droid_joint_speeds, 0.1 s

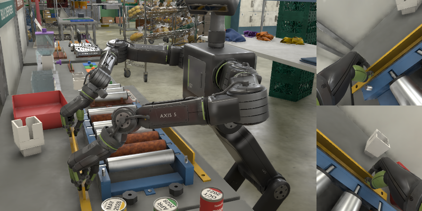R joints 96 20 -103 91 55 -63 76, 579 -13 970, 7 1 -100, 99 14 7, 0, tips 16 38 124, 16 53 125, 7 45 63, -10 43 56, -22 42 51. L joints 103 65 -112 93 75 -41 30, 576 358 971, 8 -1 -100, -99 12 -8, 0, tips 16 -41 124, 16 -56 125, 7 -45 63, -10 -42 56, -22 -42 51. Torso joints 425. Base. Camera 623 1147 1457, -29 -90 -32, -95 31 0

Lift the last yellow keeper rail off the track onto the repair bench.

[0.00, 0.00, 0.00, 0.00, 0.00, 0.00, 0.00, 1.00, -0.020, -0.190, 0.120, -0.040, 0.190, 0.150, 0.000, 0.000, 0.000, 0.000, 0.000, 0.000, 0.000, 0.000, 0.000, 0.00, 0.00, 0.00, 0.00, 0.00, 0.00, 0.00, 1.00, -0.030, 0.190, 0.120, -0.050, -0.190, 0.140, 0.000, 0.000, 0.000, 0.000, 0.000, 0.000, 0.000, 0.000, 0.000, 0.000, 0.000, 0.000, 0.00]
